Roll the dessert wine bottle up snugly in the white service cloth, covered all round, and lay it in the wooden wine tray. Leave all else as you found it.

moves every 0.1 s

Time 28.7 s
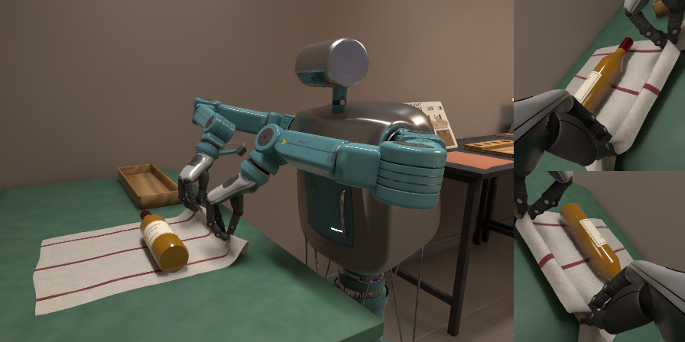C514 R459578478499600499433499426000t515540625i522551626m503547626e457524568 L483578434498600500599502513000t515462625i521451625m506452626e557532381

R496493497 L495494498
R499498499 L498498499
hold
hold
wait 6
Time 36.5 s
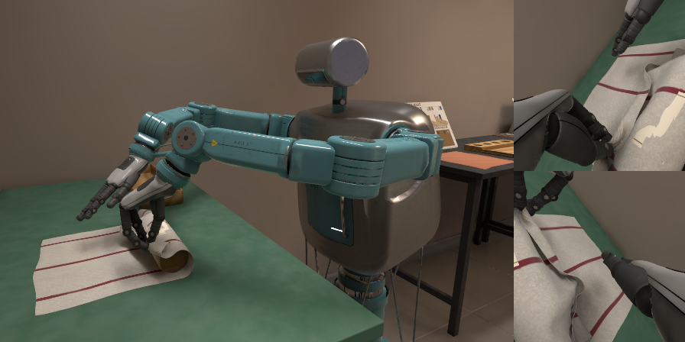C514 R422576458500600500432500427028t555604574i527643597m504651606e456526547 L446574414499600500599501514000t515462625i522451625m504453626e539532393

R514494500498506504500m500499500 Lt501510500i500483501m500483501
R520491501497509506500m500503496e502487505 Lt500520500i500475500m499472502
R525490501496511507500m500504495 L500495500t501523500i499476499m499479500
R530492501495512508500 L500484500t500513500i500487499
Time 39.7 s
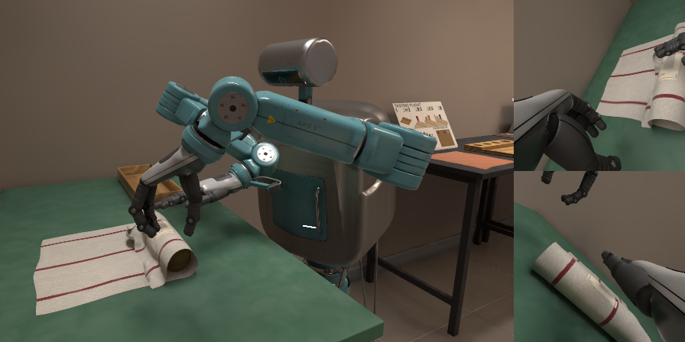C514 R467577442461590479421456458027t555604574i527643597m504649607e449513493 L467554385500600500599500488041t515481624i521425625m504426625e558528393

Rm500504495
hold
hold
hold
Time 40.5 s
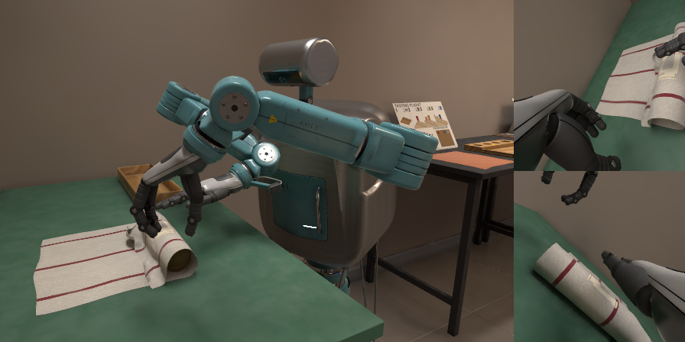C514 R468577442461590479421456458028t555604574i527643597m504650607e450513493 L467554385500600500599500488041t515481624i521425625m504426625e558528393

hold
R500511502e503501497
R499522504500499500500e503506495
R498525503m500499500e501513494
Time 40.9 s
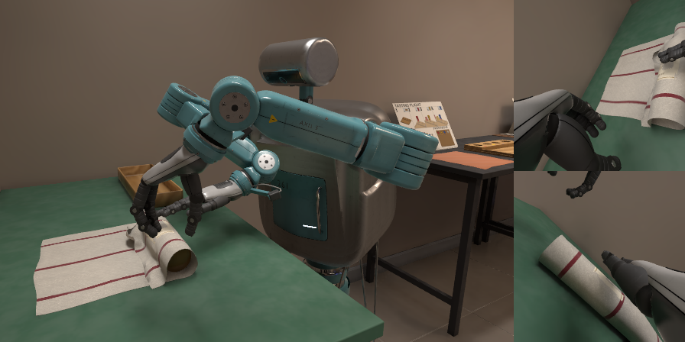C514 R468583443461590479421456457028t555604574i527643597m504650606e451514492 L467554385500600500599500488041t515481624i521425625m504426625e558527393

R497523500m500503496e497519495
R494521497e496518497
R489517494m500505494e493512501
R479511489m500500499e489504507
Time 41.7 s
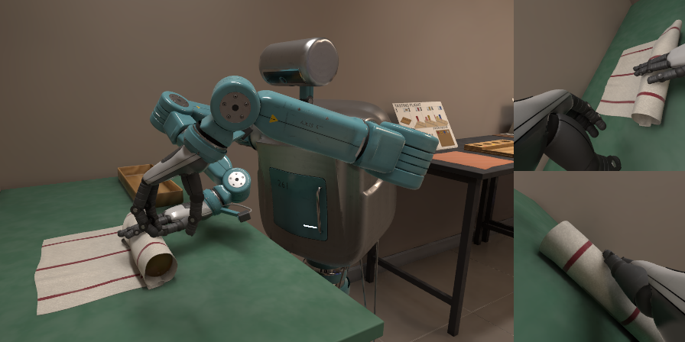C514 R449590432460589478422454458026t555605572i527642598m504650606e444519495 L467554385499600500599501488041t515481624i521425625m504426625e558528393

R461502479i500501500m500502496e485506513
R461502479i500501499m500503494e484514512
R462503480m500503496
R462504480t500498504i500501498
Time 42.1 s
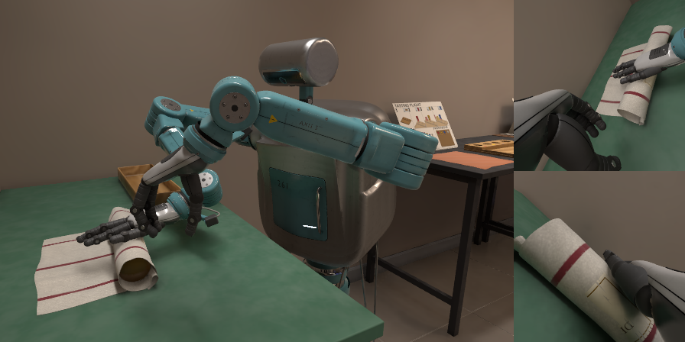C514 R432589423461590478421455458027t554605572i526642599m504653602e438523500 L467554385500600500599500488041t515481624i521425625m504426625e558528393

R462504479i500501498
R462504480t501497504
R461506480t502498502
R462507479
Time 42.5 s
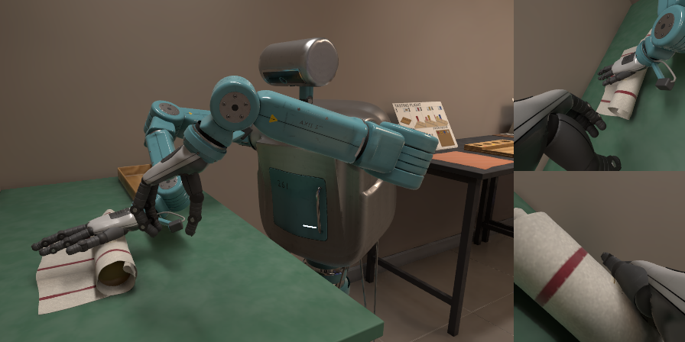C514 R416589415462590479421456458029t555603576i526641600m504653602e437525500 L467554385500600500599500488041t515481624i521425625m504426625e558528393

R463506479
R464506480
R466505481t501500499
R473505485
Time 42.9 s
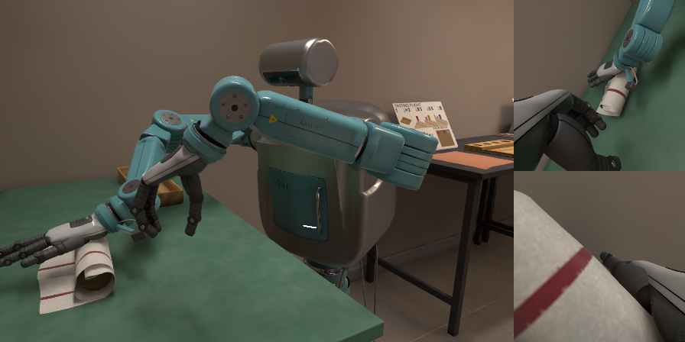C514 R401591407463591480420457457029t556603576i526641601m504653602e439531497 L467554385500600500599500488041t515481624i521425625m504426625e558528393

R482501489t501501498
R490493494t500501499
R496484497t499501499
R503480502
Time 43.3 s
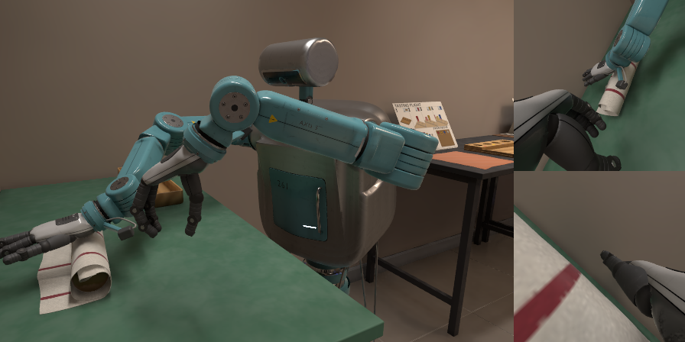C514 R397587404461590479421456457028t556604575i526641601m504653602e441533495 L467554385500600500599500488041t515481624i521425625m504426625e558528393

R512481507
R526487514
R538495521
R545500525
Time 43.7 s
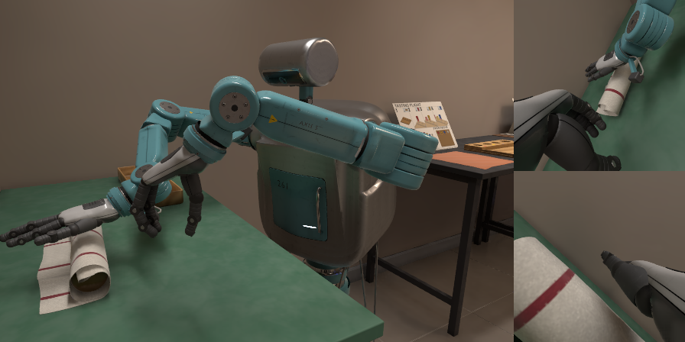C514 R410582411461590479421455457028t556604575i526641601m504653602e438524500 L467554385500600500599500488041t515481624i521425625m504426625e558528393

R546501526
R545501525
R542500523
R533501518
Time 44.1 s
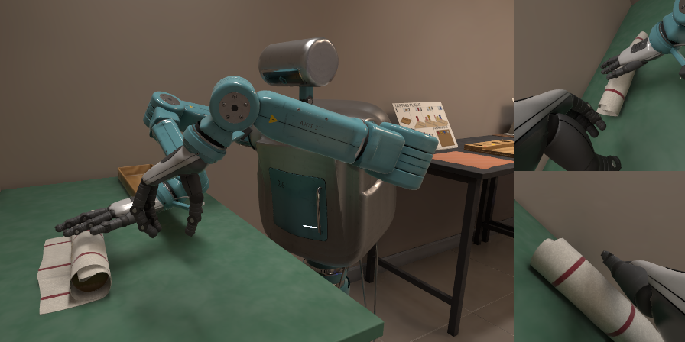C514 R429582422461589478422455457028t556604575i526641601m504653602e437519502 L467554385500600500599500488041t515481624i521425625m504426625e558528393

R523501513
R512501507
hold
hold
hold
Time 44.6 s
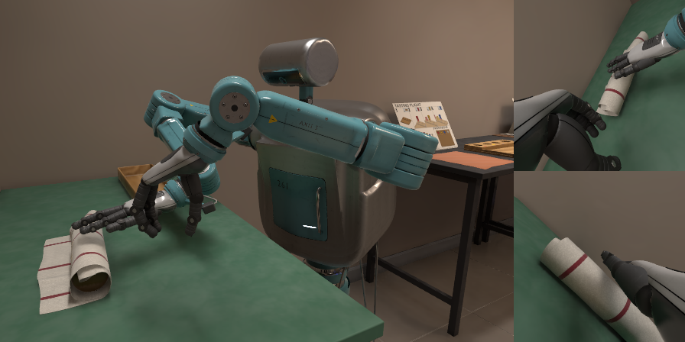C514 R433582424461590479421456457028t556604575i526641601m504653602e438518502 L467554385500600500599500488041t515481624i521425625m504426625e558528393

R501509500
R502517500500501500500
R502520500500502500500
R499519499500503500500
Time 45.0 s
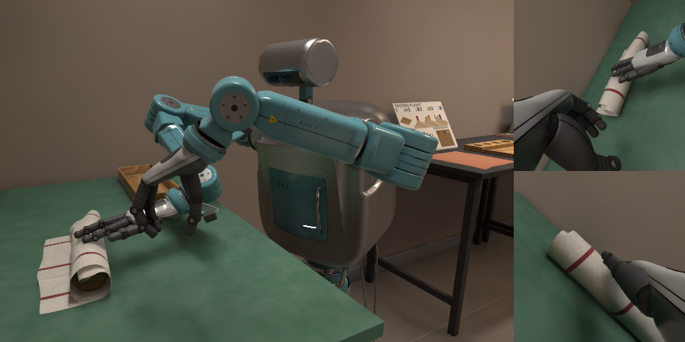C514 R434588424461590479421456458029t556604575i526642599m504653602e438522500 L467554385500600500599500488041t515481624i521425625m504426625e558528393

R488514494i501502497
R476510489i501501498
R467507485i501499501
R464506483
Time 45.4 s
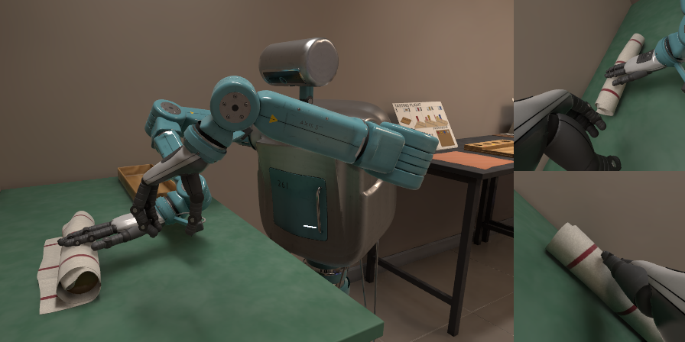C514 R425590420459589479420454460032t556604575i527647592m505654602e438525499 L467554385500600500599500488041t515481624i521425625m504426625e558528393

R464504483i500497503
R464504483i500498501
R463504482i500500498
R463504482t500498504i500500498
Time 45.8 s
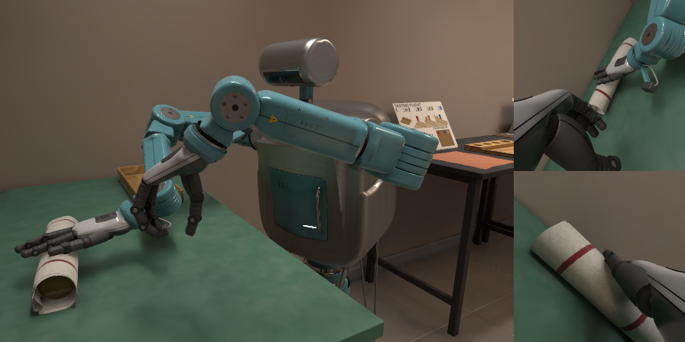C514 R409590412460589479420455461027t555606572i527642599m505653602e438529498 L467554385500600500599500488041t515481624i521425625m504426625e558528393

R464504482i500502497
R464505483
R468506484t500498504i500503497
R474506487
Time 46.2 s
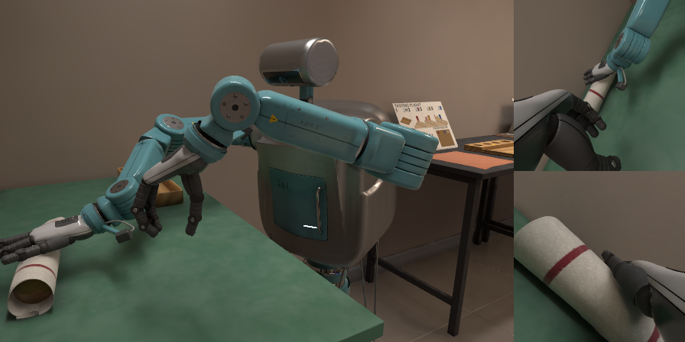C514 R394589404461590480420456460029t555604574i527642599m505653602e442535494 L467554385499600500599500488041t515481624i521425625m504426625e558528393

R481507491t501498502i500503496
R486508494t499499501
R493508496t502499500i500500499
Ri500499501
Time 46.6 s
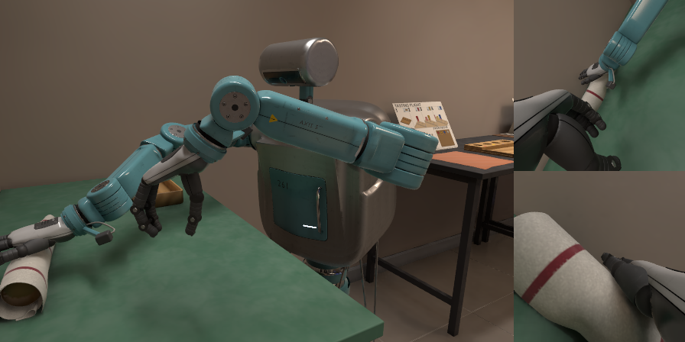C514 R388589402461590480419456460031t554603576i527645596m505653602e446540490 L467554385500600500599500488041t515481624i521425625m504426625e558528393

Rt501500500
R501506499t502500499
R501498500
R501488501501500500500t502500499
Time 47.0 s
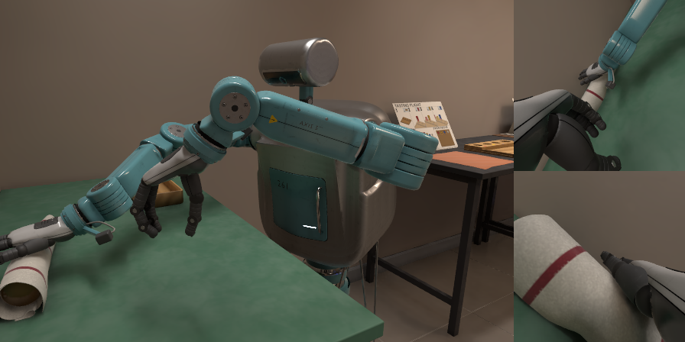C514 R389588402462590480419457460030t556603575i527644597m505653602e446539490 L467554385500600500599500488041t515481624i521425625m504426625e558528393

R500479503498499496500t501500499
R500476506495499491500t499501499
R500479507493498488500
R500483508491497485500
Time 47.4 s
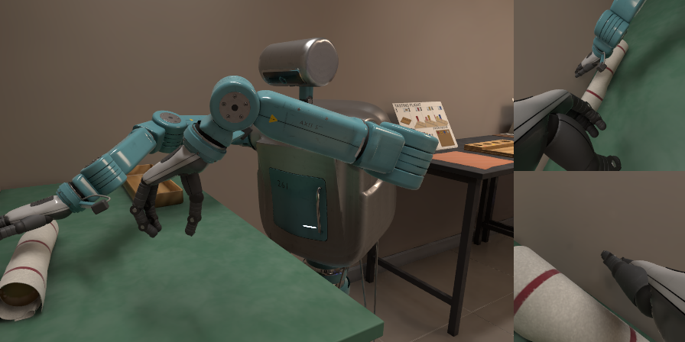C514 R389579404475593472415465461030t556604574i527644597m505653602e440531496 L467554385499600500599501488041t515481624i521425625m504426625e558528393

R500484509491497484500
R500484509491497484500
R501486508491497484500
R500486508491498484500
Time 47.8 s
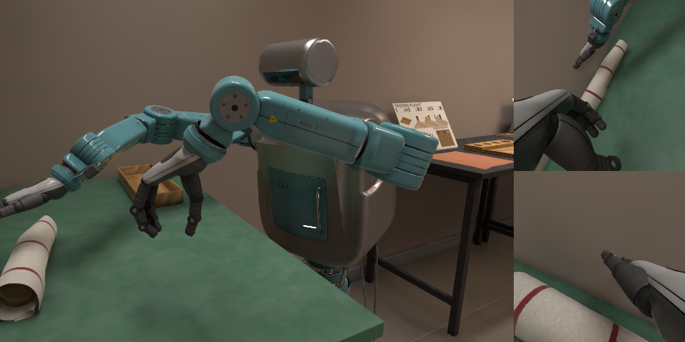C514 R391572407499591458410481461029t556604574i527644597m505653602e432528507 L467554385499600500599500488041t515481624i521425625m504426625e558528393

R500486509491498485500
R500487508491498486500
R500491506493498488500
R500494504495498492500
